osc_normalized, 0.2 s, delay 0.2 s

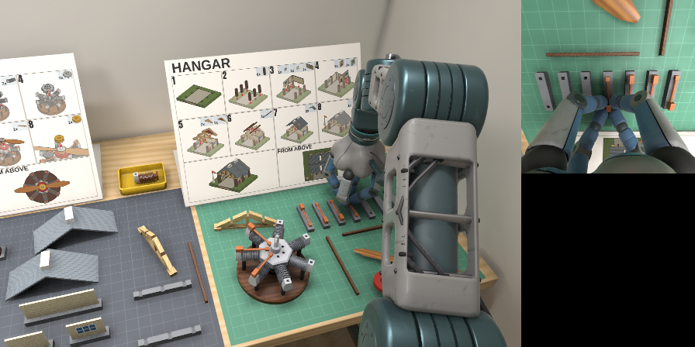R 574 -371 26, 0 0 -100, 80 59 0, 12, tips 0 -15 158, 16 0 157, 0 16 157, -14 0 157. Base. Camera 73 101 688, 65 -33 -68, -42 -91 5

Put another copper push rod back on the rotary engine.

[-0.019, 0.081, 0.107, -0.001, -0.001, -0.057, 1.00, 0.000, 0.000, 0.000, 0.000, 0.000, 0.000, 0.000, 0.000, 0.000, 0.000, 0.000, 0.000, 0.000, 0.000, 0.000]
